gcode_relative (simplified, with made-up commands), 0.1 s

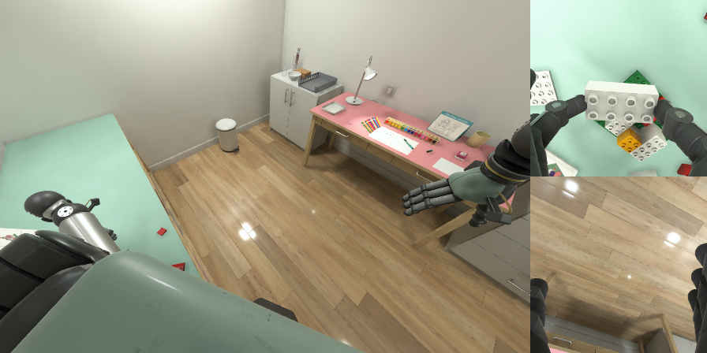R 491 -316 400, 0 0 -100, 0 100 0, 126, tips 0 -75 145, 23 74 147, 0 74 147, -23 74 147. L 171 715 128, 0 -1 -100, 23 -97 1, 57, tips 0 40 145, 23 -78 145, 0 -35 146, -23 -78 145. Base. Head 20 49. Camera 127 28 799, 62 22 -75, 34 -94 0

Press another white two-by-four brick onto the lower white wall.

T2 G91 G1 X-7.5 Y-3.6 Z1.5 A-0.1 B-0.3 C4.1 S42.3
